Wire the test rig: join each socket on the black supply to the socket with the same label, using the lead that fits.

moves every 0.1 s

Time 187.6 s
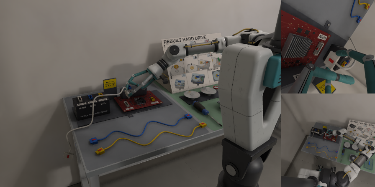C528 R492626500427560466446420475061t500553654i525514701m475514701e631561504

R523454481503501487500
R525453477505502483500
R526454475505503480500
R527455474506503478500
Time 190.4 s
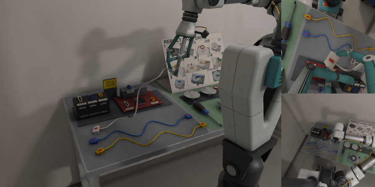C528 R542584470483598488406480471062t500553654i525515701m475514701e643513498

R499498496
R498495484499499501500
R495493469499496503500
R487494458497492506500
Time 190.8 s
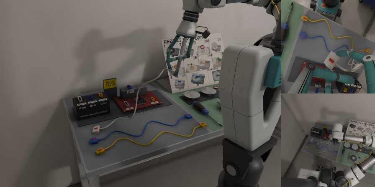C528 R541583465481597487407478469062t500553654i525515701m475514701e642513498

R476499456495488510500e489503504
R464511473493484514500
R455522495491482516500
R453531516489481518500
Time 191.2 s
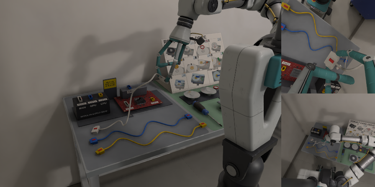C528 R527587456470592475419461455062t500553654i525515701m475514701e637517501

R454536530488482520500
R458540538487486521500e503555509
R462541541487490521500e501552506
R465542543487495521500
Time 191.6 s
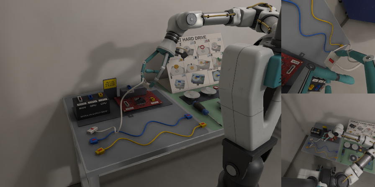C528 R512600468456577455439437452062t500553654i525515701m475514701e635535505

R467543543488500520500
R470544542489505520500
R472544541490510519500
R474544539492513517500e502547495
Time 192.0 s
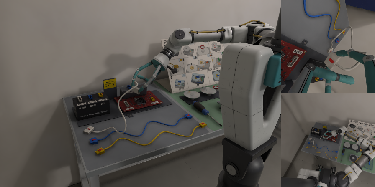C528 R500614483437558448454419465062t500553654i525515701m475514701e635553505

R475543538494515515500e500543494
R477540535496516512500e497536494
R480536531498515508500
R484530527499513504500
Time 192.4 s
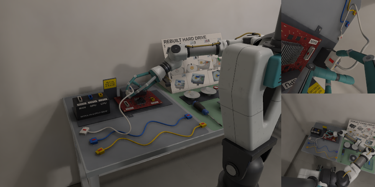C528 R492627496422546458460411477062t500553654i525515701m475514701e634566503

R486524521500509502500
R491516513
R495507506500503500500
hold
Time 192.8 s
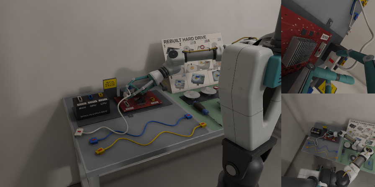C528 R489633501419546463459411480062t500553654i525515701m475514701e631571502

hold
hold
hold
hold
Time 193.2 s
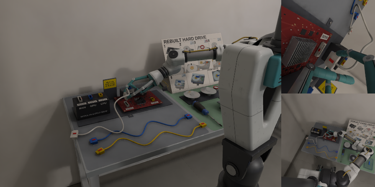C528 R489632501419546463459411480062t500553654i525515701m475514701e631570502

hold
hold
hold
hold
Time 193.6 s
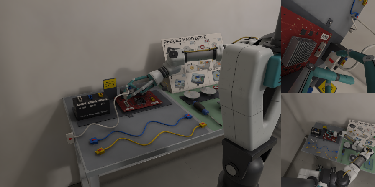C528 R489632501419546463459411480062t500553654i525515701m475514701e631570502

hold
hold
hold
hold
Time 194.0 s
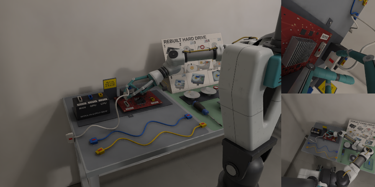C528 R489632501419546463459411480062t500553654i525515701m475514701e631570502

hold
hold
hold
hold
R507484495501500498500
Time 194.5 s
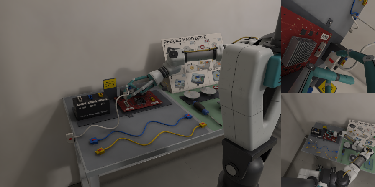C528 R489632501419546463459411480062t500553654i525515701m475514701e631570502

R514469492502500495500e516469505
R520454488504501489500
R523449484505502483500
R524447482506503477500
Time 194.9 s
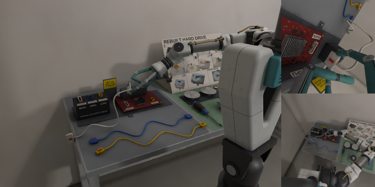C528 R495621498424555465450417477062t500553654i525515701m475514701e636555504

R526447481507503472500
R526448480508504470500e491431499
R527450480509505468500
R528453480510505468500
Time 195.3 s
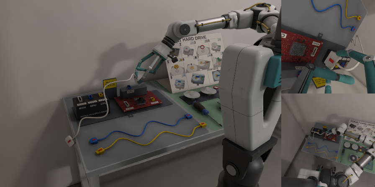C528 R505605492446580474424440474062t500553654i525515701m475514701e635531504

R530455480510504468500
R531458480510503470500
R533460480509503472500e475452487
R535463481508502476500e484457486
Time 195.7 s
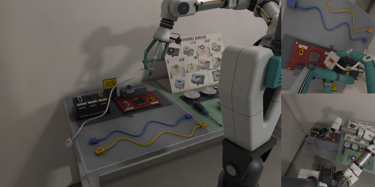C528 R518591487476596487408474473062t500553654i525515701m475514701e626513501

R538466483506502481500e496465486
R541471485504501488500
R543475486
R541479488500500497500
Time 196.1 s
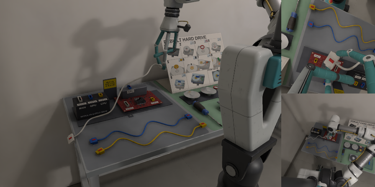C528 R533581482493600493404491473062t500553654i525516701m475514701e629503497

R535483491
R522489493
hold
hold
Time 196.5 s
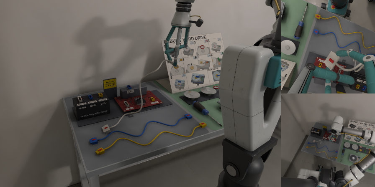C528 R542577480494600493404492473062t500553654i525515701m475514701e637503495

hold
hold
hold
hold
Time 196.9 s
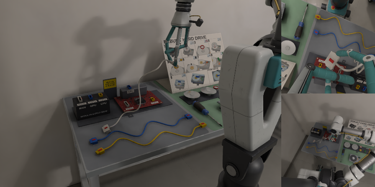C528 R542577480494600492404492473062t500553654i525515701m475514701e637502495

hold
hold
hold
hold
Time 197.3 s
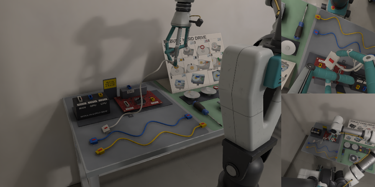C528 R542577480494600492404492473062t500553654i525515701m475514701e637502495

hold
hold
hold
R489499510502503500500
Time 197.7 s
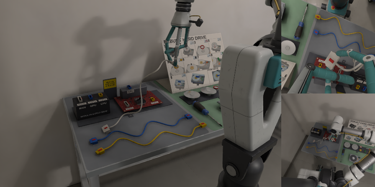C528 R542577480494600492404492473062t500553654i525515701m475514701e637502495

R478500521503507501500e484498502
R469502528506513501500e476494501
R465504528509519501500e472492500
R464507523511524500500e466489498
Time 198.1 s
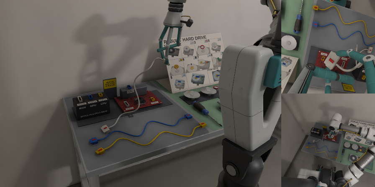C528 R533578489493600499401493486062t500553654i525515701m475514701e629500496

R463510519513528500500
R461514517514531500500
R459518515515531499500
R457523514513527499500
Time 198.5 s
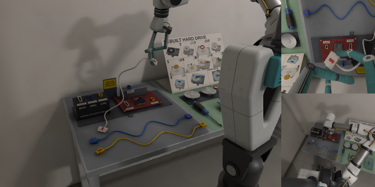C528 R521583497497599516402494519062t500553654i525515701m475514701e612496494

R456528513509520499500e441505493
R457532513502505500500e455516499
R461534513496491501500
R467534511491479502500
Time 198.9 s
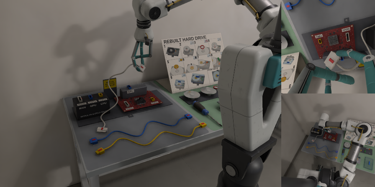C528 R506593502501598521405495531062t500553654i525515701m475514701e594500493

R473532510489472503500
R479529507488470507500
R485527506488470512500
R490525505488473518500e533539521
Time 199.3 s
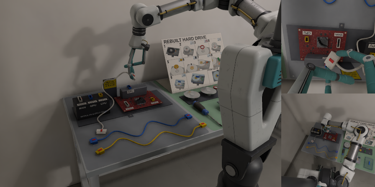C528 R497605504490599505400490499062t500553654i525515701m475514701e594514498

R494524504489476523500
R496523502489479526500
R497524501489482528500
R497525501489485530500
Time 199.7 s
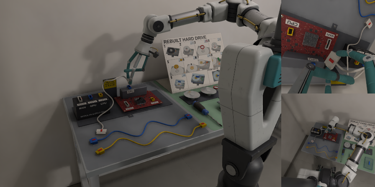C528 R493613505464592486411461476062t500553654i525515701m475514701e610528505

R498527500490489531500
R499527499491492531500e545557502
R499527498491495530500e537557498
R498527497492496527500
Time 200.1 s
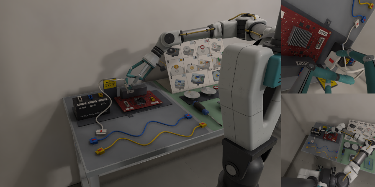C528 R491621503436571470434430473062t500553654i525515701m475514701e624547506

R498527496494497523500
R498527494496498517500
R498526493497499511500
R498519493
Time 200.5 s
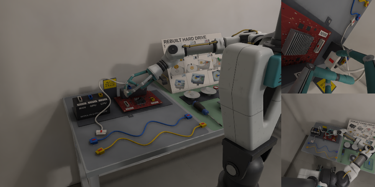C528 R489629502423553465452416477062t500553654i525515701m475514701e630564504

R498509495499500503500
hold
hold
hold
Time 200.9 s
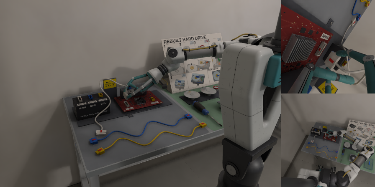C528 R489632501422551464454414477062t500553654i525515701m475514701e630567503

hold
R499503497503500495500
R499508495505500492500e490484505
R499510495505500491500
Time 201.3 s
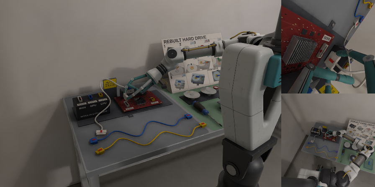C528 R489634501425556466450417475062t500553654i525515701m475514701e629565504

R500512496504500492500
R500510497503500495500
R500508498502500497500
R500505498
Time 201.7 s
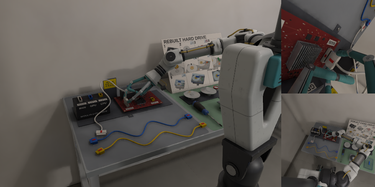C528 R489638500428562467445421472062t500553654i525516701m475514701e626561505

R500503499
R500503498
R500504498
R499503498
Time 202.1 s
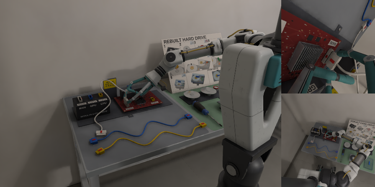C528 R489639500428562468445421472063t500553654i525517701m475516701e626562505

hold
hold
R499498498
R499494498
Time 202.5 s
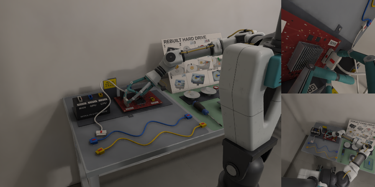C528 R489639500428562468445421472063t500553654i526517701m475516701e625562505

R499490498
R499487498
R500489498
hold
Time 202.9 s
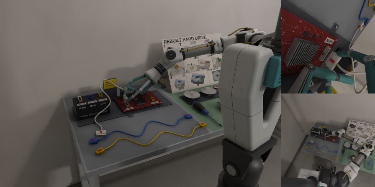C528 R489635500428562468445422472063t500553654i526517701m475516701e626560505

R500497499
R500498499
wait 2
R500502499501500498500
R500506499502500496500e492493502
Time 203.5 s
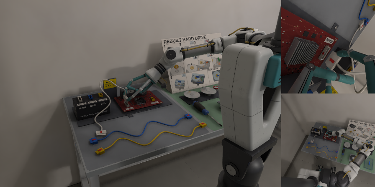C528 R489635500429562468444422472063t500553654i526517701m475516701e626560505

R500507499502500496500e494495501
R500506499502500497500
R501505499
R501504499
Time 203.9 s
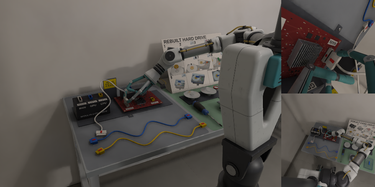C528 R489638501431566469441425470063t500553654i526517701m475516701e624558505

R500503498
R500503498
R500503498
hold
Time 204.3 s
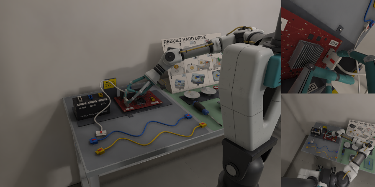C528 R490639501431566469442424470063t500553654i526518701m475516701e624559505

hold
Rt500491511
Rt500490512
Rt500489512
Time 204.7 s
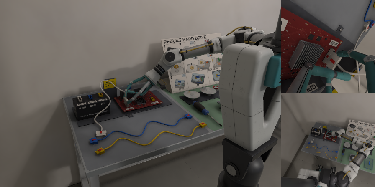C528 R490639501431565469442424470058t500546664i526518701m475517701e624559505

Rt500489511
Rt500488511
Rt500488510
Rt500488509
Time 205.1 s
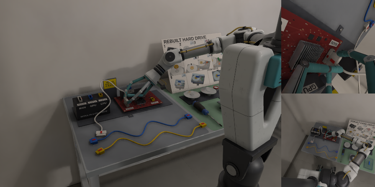C528 R490639501431565469442424470048t500531678i526518701m475517701e624559505

Rt500491508
hold
hold
R499500497503500493500
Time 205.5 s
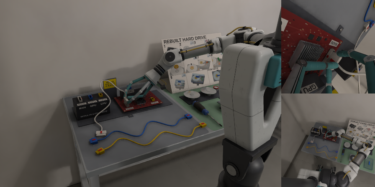C528 R490639501431565469442424470042t500521686i526518701m475517701e624559505

R499498497506500486500
R498496497508500481500
R498495497509500479500e467465502
R499495498509500479500m519495496e465466500
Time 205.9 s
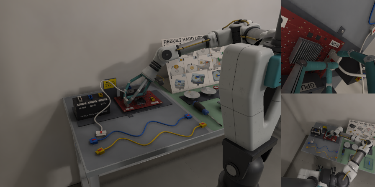C528 R490638501443578474430438465042t500521686i525518701m475518701e616550506

R500496498509500480500
R500498499507500486500
hold
Rt500500499
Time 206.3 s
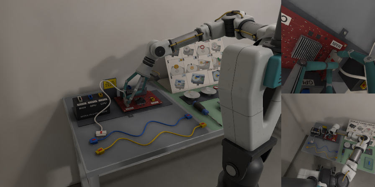C528 R490637501458589481421454461043t500522686i525519701m475518701e607542506

R502502500501500498500
Rt500499499
hold
hold
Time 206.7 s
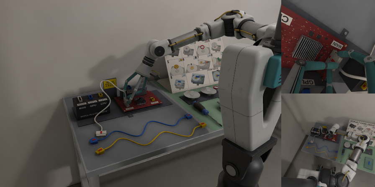C528 R491637501458589481420454461043t500521685i525519701m475519701e607542506

R502504499t500501501
R502506499
R502508499
R502509499
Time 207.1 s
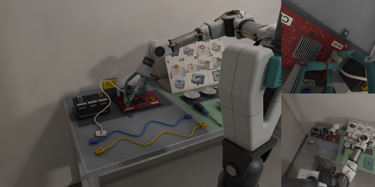C528 R491638501458589481420454461045t500522685i526520701m475520701e607542506

R502511500t500498501
R502512499t500497501i480492496m518492496
R502513499t500496502
R502514499t500495502i480490495
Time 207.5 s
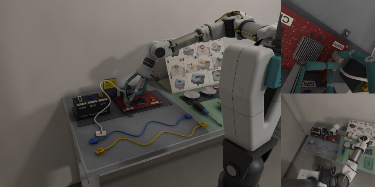C528 R491639502457589481421454461044t500520686i526522701m476520701e608543506

Rt500499501
hold
hold
hold
R501504498
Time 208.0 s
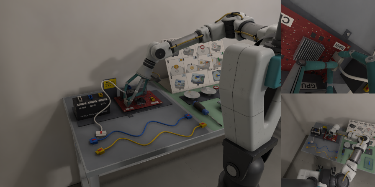C528 R491640502457588481421453461043t500519687i526521700m476520701e607544506

R501500498
R501497498
R501495498
hold
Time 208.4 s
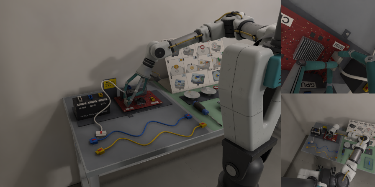C528 R491639501458589481420454461042t500519687i526520701m475519701e607543506

hold
R501497499
hold
hold
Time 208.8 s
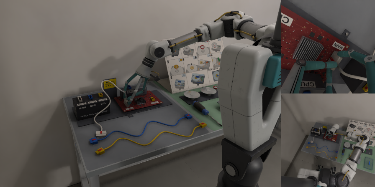C528 R491639501459589482420455461041t500519687i526519701m475518701e607543506

Rt500522484i507504500m490506500
Ri511506500m484509500
Rt500516487i513507499m483510499
Ri505501500m495502499
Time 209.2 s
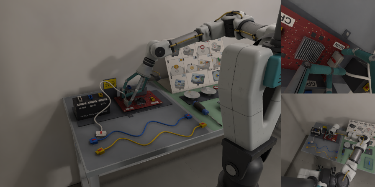C528 R492638502459589482420455461076t500539672i537525700m459527701e608542506

Ri498496499m505495499
Ri495495500m507493500
Ri497496500m505495500
hold
hold
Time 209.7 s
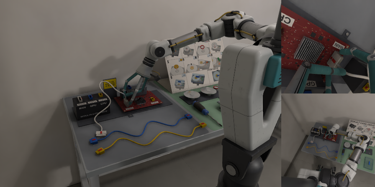C528 R491639502459589482420455461064t500539672i533519700m467520700e607542506

Rm500499499
R500499498
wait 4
R505484500e506492501
R510469501e514484501
R515454500499502499500e521475500
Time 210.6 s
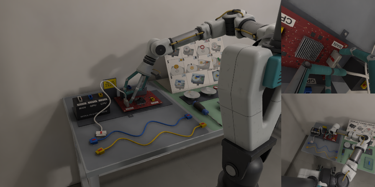C528 R492634502459589482420455461065t500540671i533519700m467519699e609540506

R517448498497503498500e521473499
R515447493494508496500
R513450488491512493500
R510453481488517490500
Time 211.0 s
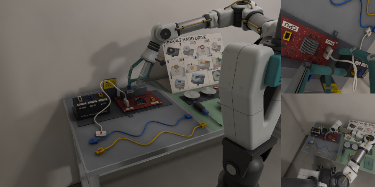C528 R498619501460590480416456468065t500540671i533519700m467519699e615530506

R508454475485521487500
R505458468484524485500e490472494
R501462462483527483500e486473493
R496469458483528482500e478475492
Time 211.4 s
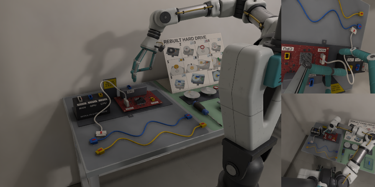C528 R501603490469591473405468502065t500540671i533519700m467519699e614521504

R490475456483529481500e472478491
R483484457484529480500e463480489
R477491459485529479500
R471499462486528478500
